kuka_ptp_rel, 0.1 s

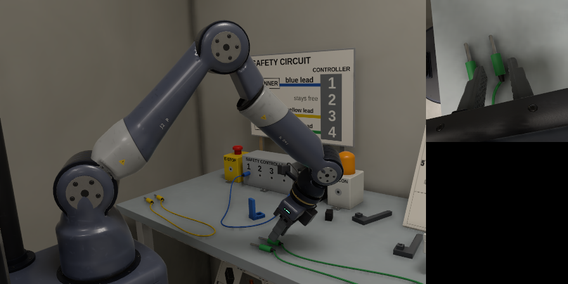R joints 33 54 81 26 69 -145, 459 -146 35, -7 54 -84, 99 12 0, 30. Torso joints 540. Base. Camera -250 -692 462, 67 71 -21, 72 -69 -7

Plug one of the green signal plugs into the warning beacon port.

PTP_REL {A1 -0.26, A2 0.70, A3 -0.10, A4 0.08, A5 -0.50, A6 -0.23}
